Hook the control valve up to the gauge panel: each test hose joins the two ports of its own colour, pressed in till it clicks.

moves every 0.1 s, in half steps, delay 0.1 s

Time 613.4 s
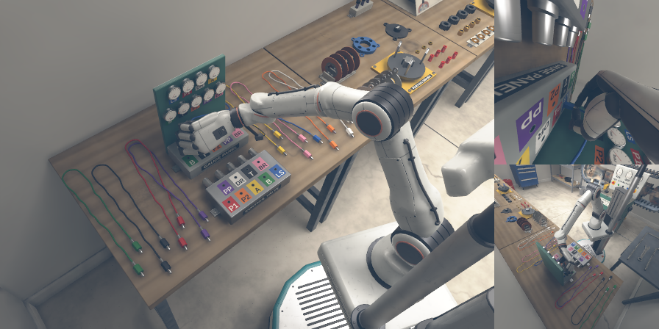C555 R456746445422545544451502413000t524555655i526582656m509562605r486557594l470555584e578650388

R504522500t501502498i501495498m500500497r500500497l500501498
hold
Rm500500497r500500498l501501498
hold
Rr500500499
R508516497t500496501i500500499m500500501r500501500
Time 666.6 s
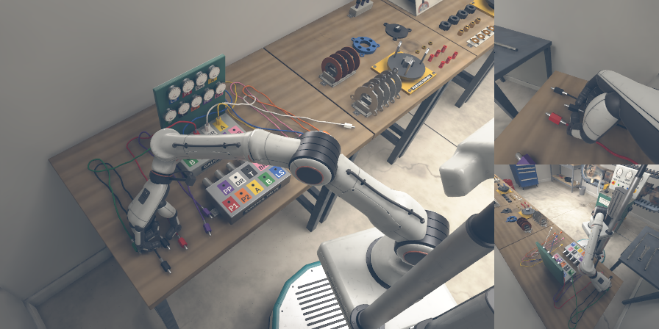C555 R450767360527591469424500435007t524545655i525585657m509562605r486557593l470555584e546674373

Rt500500499i500498500
Rt500504498i500495498m500500499r500501499l500500499
Rm500500498r500501498
Rm500500497r500501498l501501498
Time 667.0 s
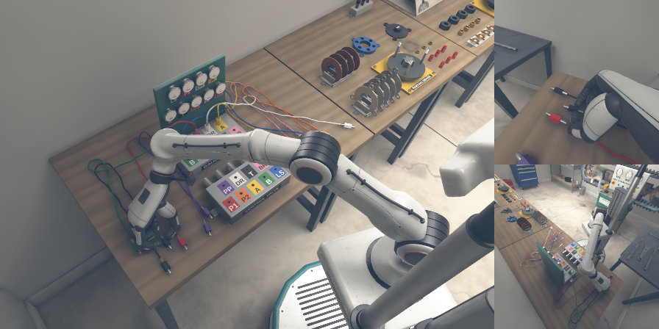C555 R450767360527591469424500435004t524547654i526582657m509562605r486557593l470555584e546674373

Rt501504499i501496498r500500498
Rm500500498
Rl500500499
R502494499
R502486499501500502500
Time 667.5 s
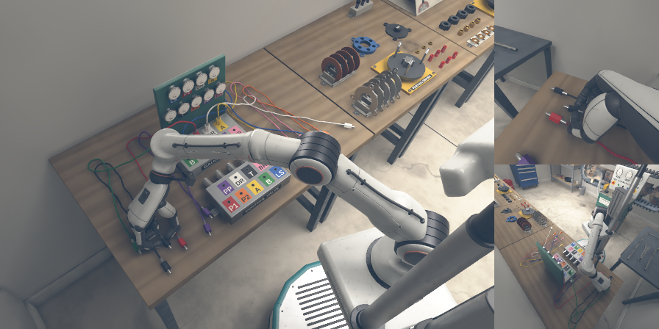C555 R450767360527591469424500435003t524547655i526581657m509562601r486557590l470556582e546674373

R504468502502500503500
R506450506505498508500t500504498i500496498r499500499
R510432515512494519500t500505498
R515420524518492529500t500506498i501495498m500500499l500500499
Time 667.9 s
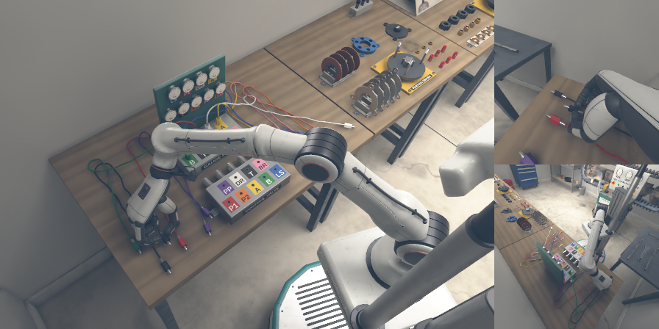C555 R450761361524593471425499434002t525548655i526580656m509562601r486557590l470556581e548669372

R520414535523488540500i501494498r500501499
R523416540527486547500t500507497i501493497m500500499r500501498
R522418543530486547500t500508497i501492497m500500499l501500499
R522416543531484549500
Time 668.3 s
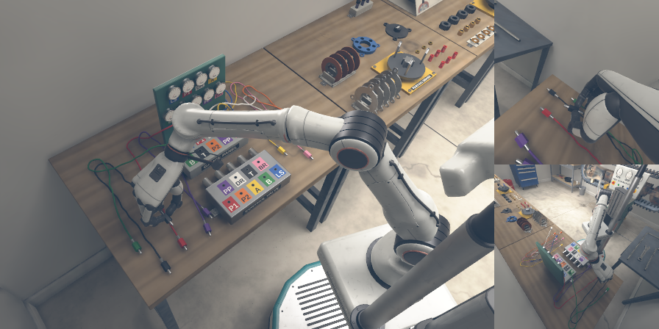C555 R452742371493599491433489426001t525549655i526580657m509562600r486558588l469556580e563652369

R524420542531484549500t501509496i502491495m500500499l501500499
R524422546531486549500t501509496m500500498r500500499
R527428551530486547500t501510496i502490495r500501498l500501498
R530442564529486546500i502489494m500500498
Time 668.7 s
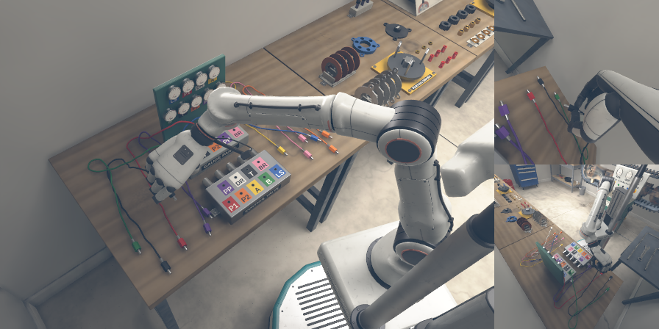C555 R454726380461592508445484418000t525549655i526579657m509562599r486558588l470556579e582638364

R535462582527486542500t501511495
R540480598524486539500t501512495
R545502609523488537500i502488493r500500499
R546522615523490537500t501513494i502487492
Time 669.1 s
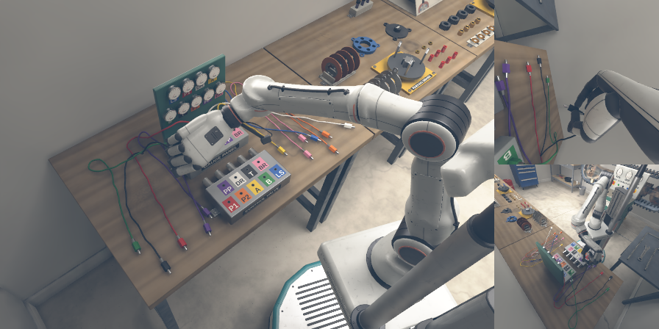C555 R461715401429568520461486409000t525549655i526580657m509562597r486559586l469557578e593634364

R544544612522490536500m500500499
R541558604520490532500
R532568593518492529500t501514493i503486491l501500499
R522568581516494525500
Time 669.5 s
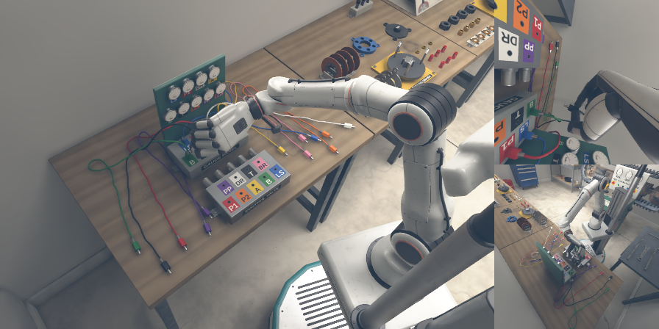C555 R469724425413544522471491405000t525549655i526579657m510562596r486559585l469557578e591638376

R507560557511496517500t501516493i503484491m500501499r500501499
R497548537508498509500m500501498r500501498l500500499
R492528517505500504500t501517492i503483490
R495514503m500500498r499501498l500501499
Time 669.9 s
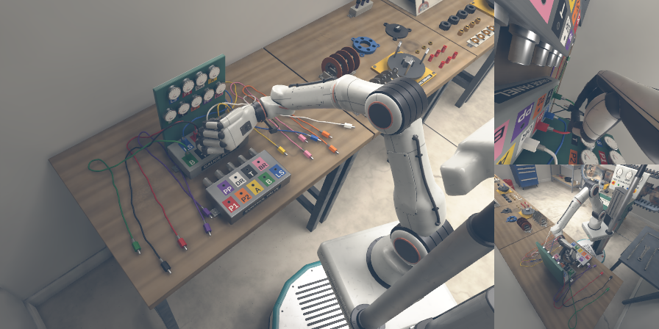C555 R470735436408531522475495403000t525549655i526579657m510563594r486559584l469557576e585647390

R496504498t502518491i504482489
Rm500500498r500501498l501501498
Rt501513494i503486492m500501497r500501497l500501497
Rt501512495i503487493m500501497r500501497
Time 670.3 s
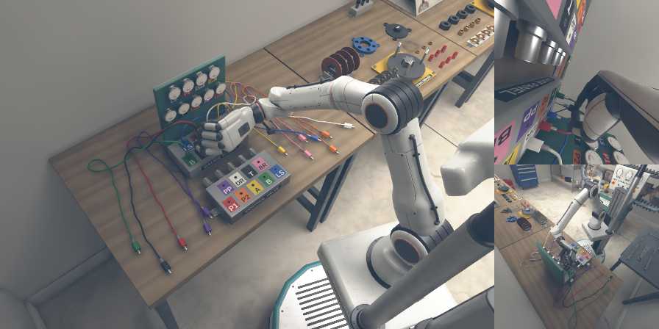C555 R468736437408531522475495403000t525550655i526579657m510563592r486560582l469559574e584649391

hold
hold
hold
hold
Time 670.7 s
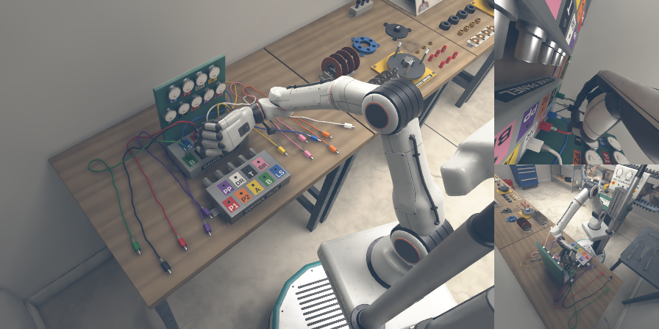C555 R468737437408531522475495403001t525549655i527579657m510564590r486561580l469559573e584649391

R504500500
R506512499502500503500
R506526499504500507500
R505534497505500508500
R506530499507500507500
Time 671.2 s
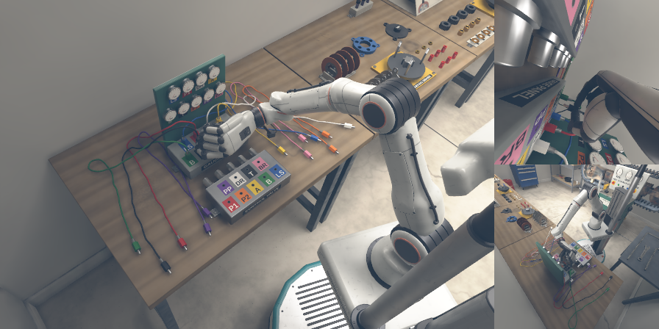C555 R469741437407528523475497403001t525549655i527579657m510564590r486561580l469559573e583650393

R506516499
R503502498
hold
hold
R502504499
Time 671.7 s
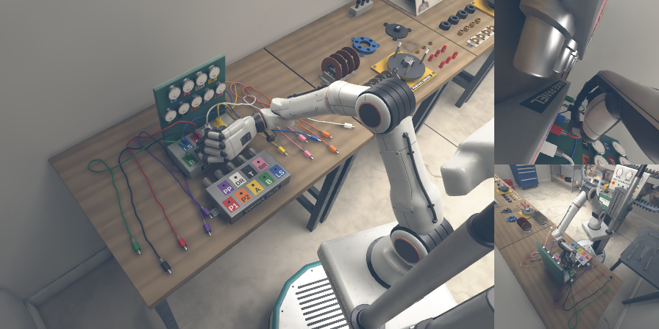C555 R469744436406525524475498403001t525549655i527579657m510564590r486561580l469559573e582652394

R502512499
R503518498
R505518497
R506514499t502513494i502486492
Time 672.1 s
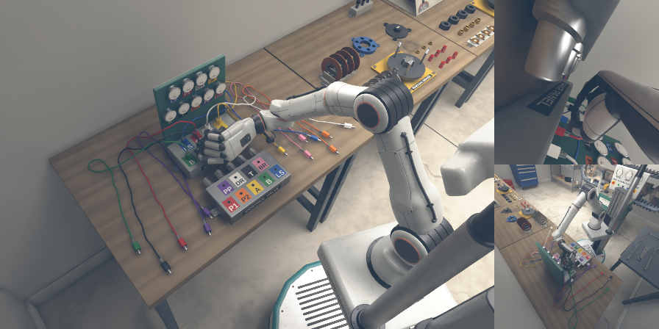C555 R469746436406525524475499403001t525549655i527579657m510564590r486561580l469559573e581653395

Rt504516492i502483489
Rt504518491i502481487
Rt505521490i503479486
Rt505523488i504476484
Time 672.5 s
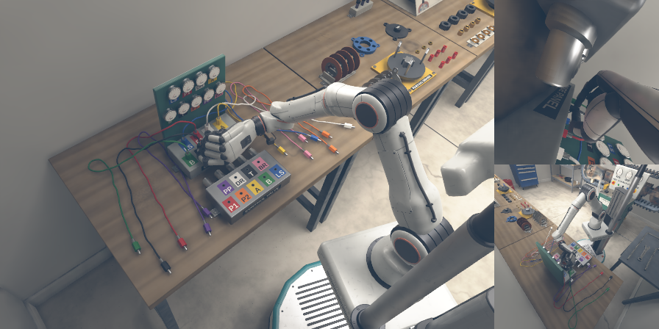C555 R470748436406525524475499403001t523550655i527580657m510564590r486561580l469559573e581654396

Rt506526486i504474482
R503502498
hold
hold
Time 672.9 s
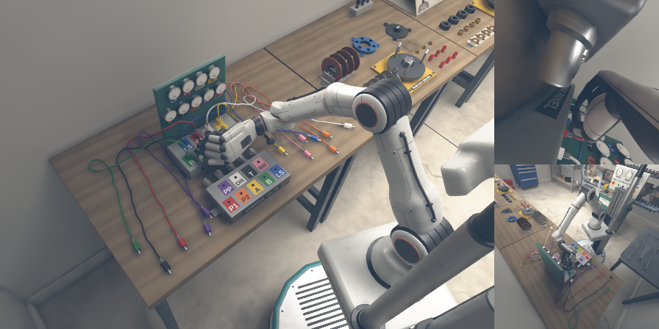C555 R470748436406525524475499403001t523550655i526580657m510564590r486561580l469559573e581654396

hold
R503506498
R504510500
R504518500
R504522500
R506526501t506526486i506475483
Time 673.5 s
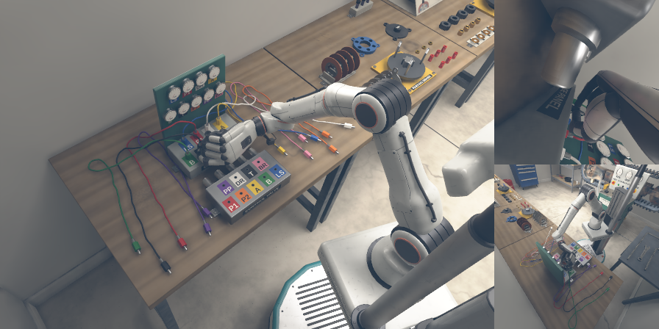C555 R470748436406525524475499403000t522550655i526580658m510564590r486561580l469559573e581654397

R506528501497502499500
hold
hold
hold
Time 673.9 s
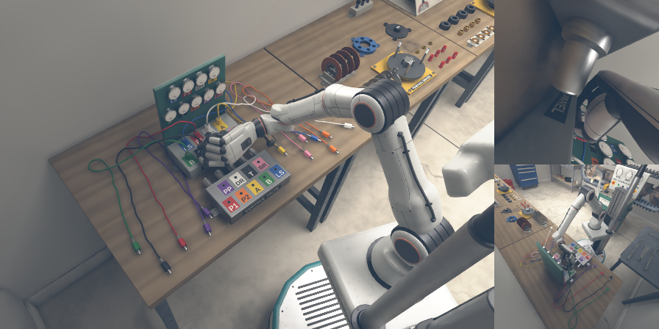C555 R470750437406525524475498403000t520551654i526580658m510564590r486561580l469559573e580655397

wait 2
R507512500500500500500t504513494i503486492
R509506499t500499500i500499500
R520496497i500501500
R533484496499500498500t500498500i500501500
R556472498495502492500t500498499i500501498
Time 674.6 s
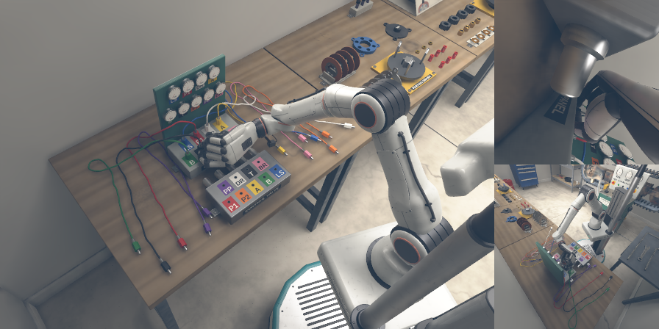C555 R471750436406526524475498403002t520550655i525581659m510564590r486561580l469559573e581655397

R575474500489506483500t502494500i499507499m500499506r500499502l501498503
R592482508483508473500t503489501i499512499m499498510r500497509l500498504
R605490517477510463500t503489501i499511499m499498511r500499507l501497508
R614494523473512453500t502495500m499500508r500499504l501499505
